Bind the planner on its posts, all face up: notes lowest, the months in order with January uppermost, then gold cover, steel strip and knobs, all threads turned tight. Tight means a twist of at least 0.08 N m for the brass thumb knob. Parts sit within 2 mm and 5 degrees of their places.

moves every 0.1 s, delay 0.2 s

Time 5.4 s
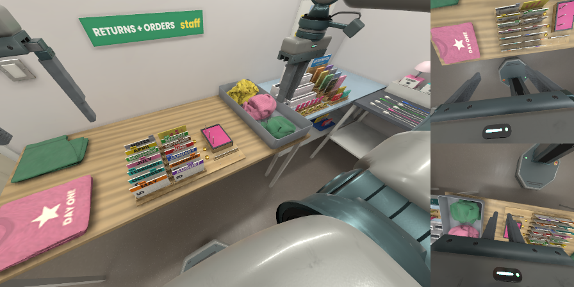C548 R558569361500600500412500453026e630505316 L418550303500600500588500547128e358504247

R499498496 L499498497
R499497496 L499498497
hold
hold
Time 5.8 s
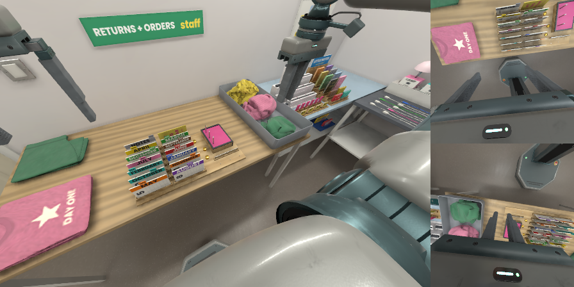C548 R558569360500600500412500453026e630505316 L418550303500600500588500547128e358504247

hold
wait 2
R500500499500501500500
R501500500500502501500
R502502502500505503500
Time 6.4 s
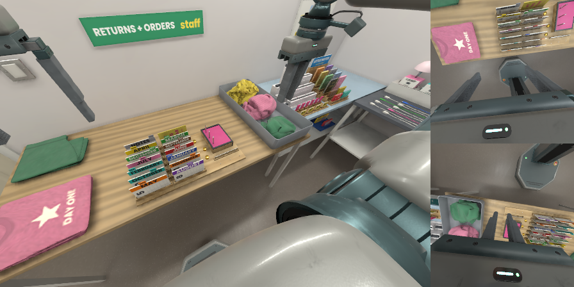C548 R558568360500600500412500453026e630505316 L418550303500600500588500547128e358504247

R504503504500507505500
R505505506499510506500e510515498
R506506508499512508500e510518498
R506508510498514509500e512522498
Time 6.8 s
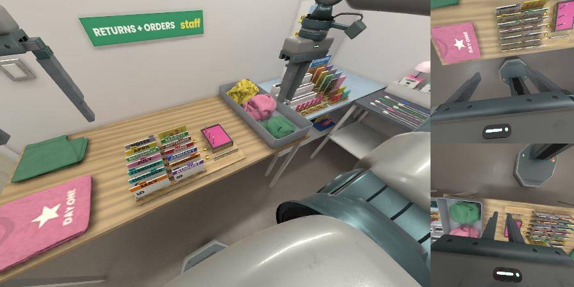C548 R558569361496600499409497458026e632508316 L418550303500600500588500547128e358504247

R506511512497516510500e513527499
R505514514496517511500e514532500
R504516516495519513500e514538501
R503519517494521514500e513542502
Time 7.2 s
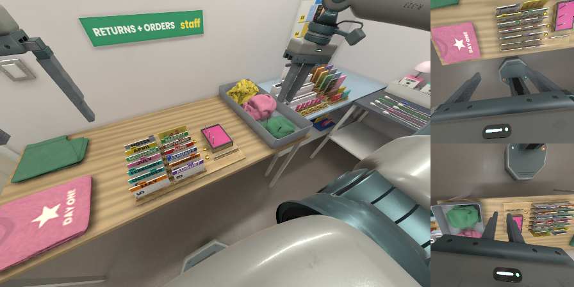C548 R560572365486599498405486473026e636515315 L418550303500600500588500547128e358504247

R501522519493522515500e512546503
R498525520492522515500
R493528521490522515500
R487532522489522516500e502555511
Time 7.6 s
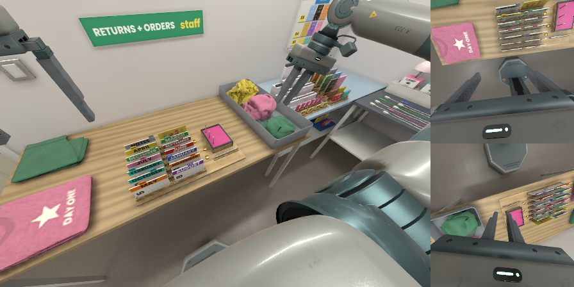C548 R561579371470595496405470496026e641529315 L418550303500600500588500547128e358504247

R482534523487522516500
R475537523485522516500e492564519
R468538523483520515500e485565523 L499499498
R459539523482519515500e478566527
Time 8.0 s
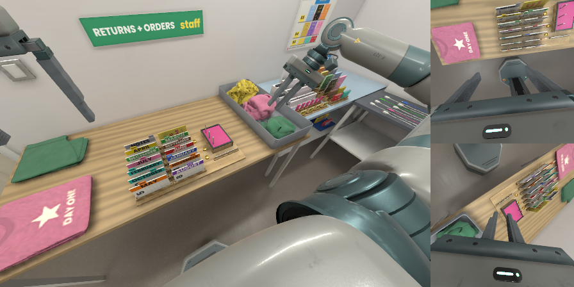C548 R557589379452587494414455524026e642546318 L418550303500600500588500547128e358504247

R450538523482517514500e471562531
R441536522481516512500e465558533
R433534520480514511500e458553536
R425531517480512509500e451547539
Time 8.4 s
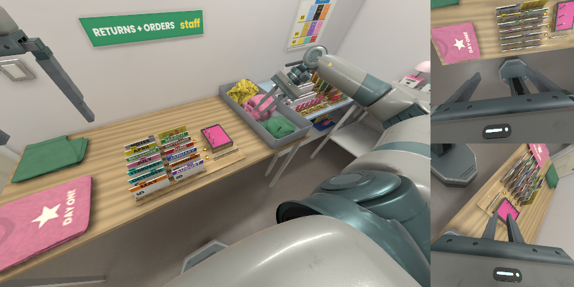C548 R544602387436576488430450551026e636566325 L418550303500600500588500547128e358504247

R418528514480510507500e445542540
R412524511480508505500e439535541
R407520507481507503500e435527542
R404515503482506501500e431520541
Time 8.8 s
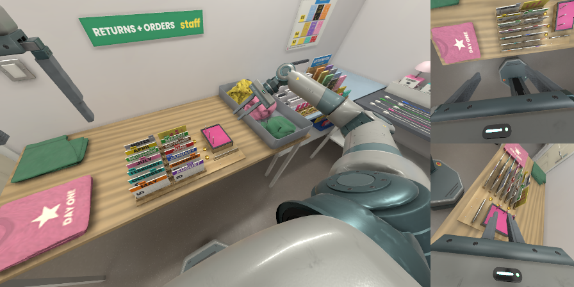C548 R521612392427566481443458570026e622582337 L418550303500600500588500547128e358504246

R403510499484505499500e429512539
R403506495486503497500e426505537
R404502492487503496500e425498535
R407500489489502494500e425491532
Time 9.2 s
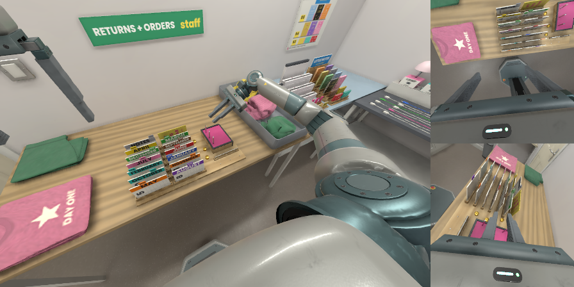C548 R490618394425560472448473581026e601589350 L418550303500600500588500547128e358504246

R410497486491502493500e426487528
R415495484493502492500e427482524
R420493483495502491500e429478520
R427492482497502490500e432475516
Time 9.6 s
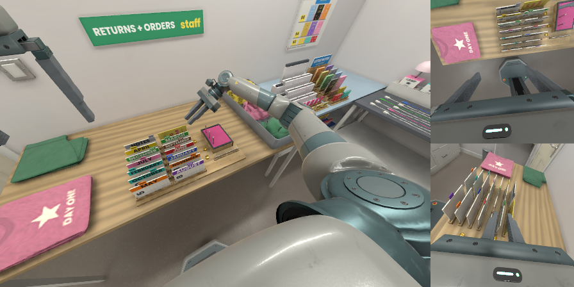C548 R461618390429561465448487584026e578587360 L418550303500600500588500547128e358504246

R433491482498502490500e434472513
R439490483500502491500e439472509
R445490485501503491500e443471506
R451490486502503492500e449472503
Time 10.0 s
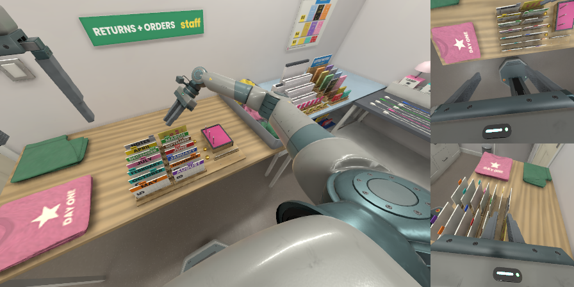C548 R437616385435567463448497586026e556580366 L418550302500600500588500547128e359504246

R457491487502503492500e454473500
R463491488503503493500e458475499
R468491490503503494500e462477498
R473492492503503495500e468480497
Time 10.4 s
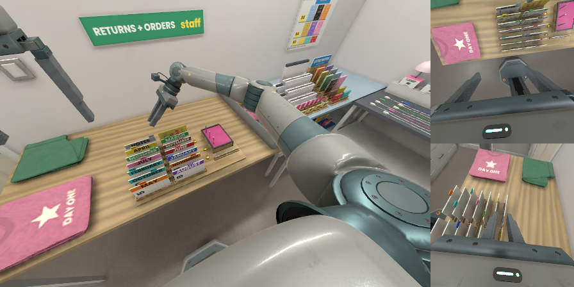C548 R421614381441573466451500587026e540571367 L418550302500600500588500547128e359504246

R478493493503502496500e474483496
R484494495503502497500e479487497
R489495496502501497500e482489497
R493496497
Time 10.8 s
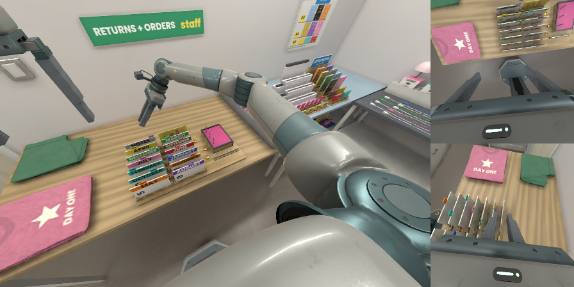C548 R412612378444577470453501588026e530564367 L418550302500600500588500547128e359504246

hold
hold
hold
hold
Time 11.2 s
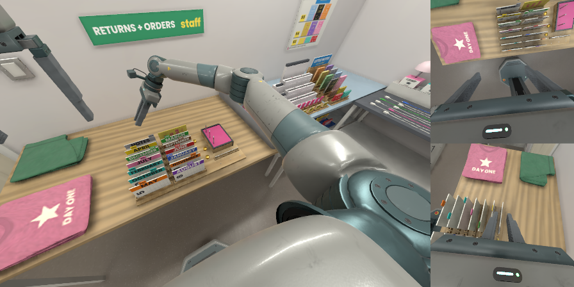C548 R409610378446579471454500589026e526560366 L418549302500600500588500547128e359504246

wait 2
R502500500
R503500500
hold
R502499500
hold
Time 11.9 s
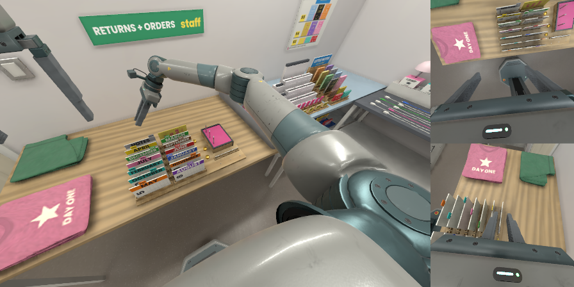C548 R410610378446579471454500589026e526560366 L418549302500600500588500547128e359504246

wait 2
R501504499
R502509499
R502519499
R502525499
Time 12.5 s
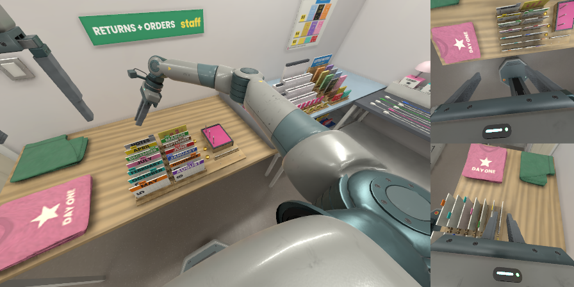C548 R410610378446579471454500589026e526560366 L418549302500600500588500547128e359504246

R501531499
R501532499
R501532499
R501533498
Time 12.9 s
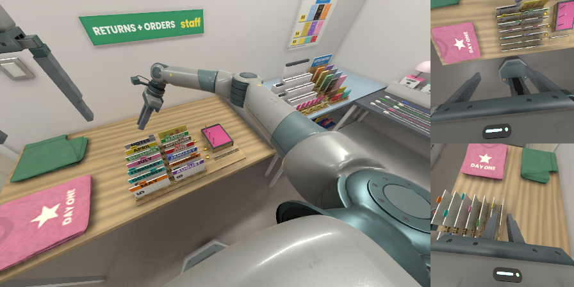C548 R410618378446579471454501589026e526564366 L418549302500600500588500547128e359504246

R501534499
R502536499500501500500
R501537499
R501536499
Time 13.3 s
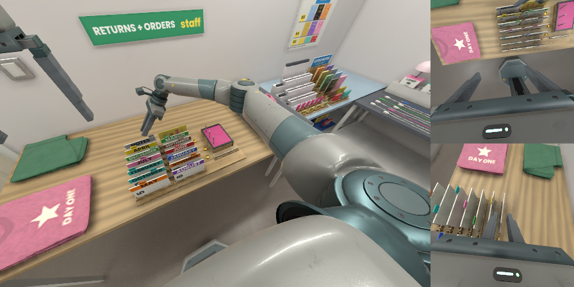C548 R410629378446579471454501589026e526570365 L418549302500600500588500547128e359504246

R501528499
R502519499
R501509499
hold
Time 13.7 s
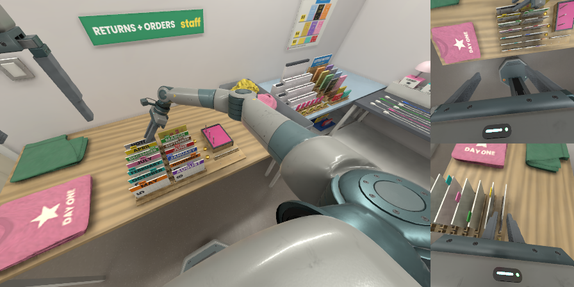C548 R410641378446579471454501589026e525578363 L418549302500600500588500547128e359504246

hold
R501499499501500500474
hold
hold
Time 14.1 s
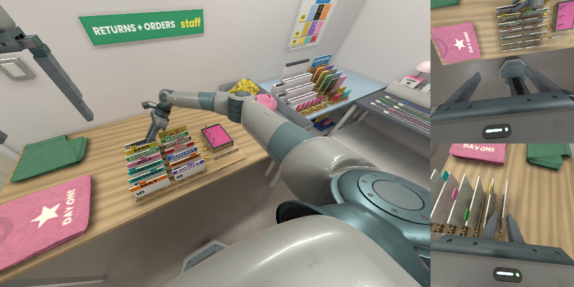C548 R410643378445579472454501589026e524578363 L418549302500600500588500547128e359504246

hold
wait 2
R502492499
R502482499
R501464499
